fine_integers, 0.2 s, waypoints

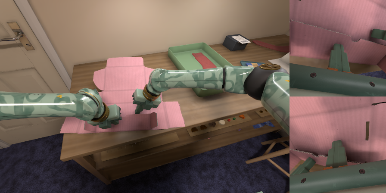R 517 -50 816, 5 43 -90, -6 -90 -44, 0. L 474 51 828, 24 -27 -93, -9 -96 25, 0. Base. Head -11 48. Camera 162 -15 1319, 65 -13 -75, -19 -98 0
51688,-5024,81639,-26897,919,-470,0,47366,5096,82801,28537,-815,3654,0,0,0,0,-1930,8447

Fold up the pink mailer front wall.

51453,-5072,81087,-26983,881,-288,0,46239,5266,83864,28642,-783,3365,0,-15,12,12,-1928,8447
